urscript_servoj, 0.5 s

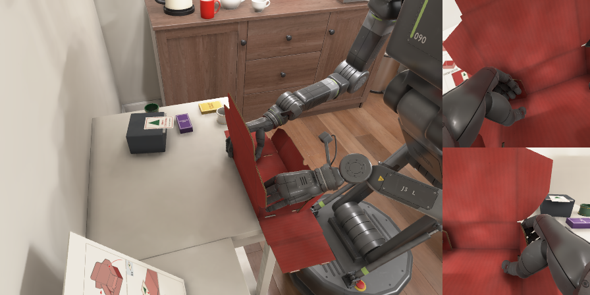R joints 0 12 -20 97 0 -24 54, 495 -88 806, 45 56 -69, 89 -30 34, 55, tips 19 13 124, 20 87 125, 4 80 125, -12 78 121, -27 80 109. L joints 15 28 -48 104 -18 -44 76, 480 75 812, 40 -31 -86, -91 -6 -40, 25, tips 15 -27 124, 21 -68 125, 4 -67 125, -12 -68 122, -28 -70 109. Torso joints 343. Base. Camera 735 518 1444, -20 -71 -68, -96 27 0
servoj([0.0041, 0.2034, -0.3484, 1.6994, 0.0060, -0.4132, 0.9345]) # right
rq_move(108) # right
set_thumb([0.019, 0.013, 0.124]) # right
set_index([0.020, 0.087, 0.125]) # right
set_middle([0.004, 0.080, 0.125]) # right
set_ring([-0.012, 0.078, 0.121]) # right
set_little([-0.027, 0.080, 0.109]) # right
servoj([0.2674, 0.4917, -0.8435, 1.8124, -0.3117, -0.7746, 1.3181]) # left
rq_move(187) # left
set_thumb([0.015, -0.027, 0.124]) # left
set_index([0.021, -0.068, 0.125]) # left
set_middle([0.004, -0.067, 0.125]) # left
set_ring([-0.012, -0.068, 0.122]) # left
set_little([-0.028, -0.070, 0.109]) # left
set_torso([0.343])
set_base([0.000, 0.000, 0.0000])

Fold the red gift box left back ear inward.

servoj([0.0024, 0.2024, -0.3505, 1.6932, 0.0019, -0.4064, 0.9312]) # right
rq_move(104) # right
set_thumb([0.015, 0.011, 0.124]) # right
set_index([0.021, 0.085, 0.126]) # right
servoj([0.3541, 0.6342, -0.8588, 1.9595, -0.0002, -0.8615, 1.2214]) # left
rq_move(175) # left
set_thumb([0.015, -0.025, 0.124]) # left
set_middle([0.004, -0.070, 0.126]) # left
set_ring([-0.012, -0.070, 0.122]) # left
set_little([-0.028, -0.071, 0.109]) # left
set_base([0.000, 0.000, 0.0002])
